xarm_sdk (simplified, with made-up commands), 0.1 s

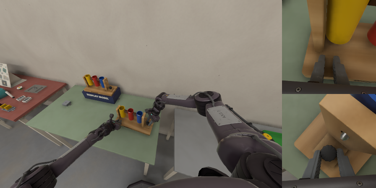R 534 -210 63, -6 39 -92, 99 15 -1, 29. L 638 30 38, 63 -45 -63, -59 -81 0, 14. Base. Camera 136 -23 797, 71 -21 -68, -28 -96 0
right.set_servo_cartesian([534.1, -210.4, 63.2, -179.6, -23.3, 98.3])
right.set_gripper_position(223)
left.set_servo_cartesian([638.5, 29.6, 38.3, -180.0, -50.7, -35.9])
left.set_gripper_position(111)
base.move(0.0, 0.0, 0.0)

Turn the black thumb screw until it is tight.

right.set_servo_cartesian([531.1, -209.9, 62.5, -179.8, -23.2, 73.3])
right.set_gripper_position(190)
left.set_servo_cartesian([636.1, 30.0, 32.6, -180.0, -49.8, -36.0])
base.move(-0.1, 0.0, 0.0)
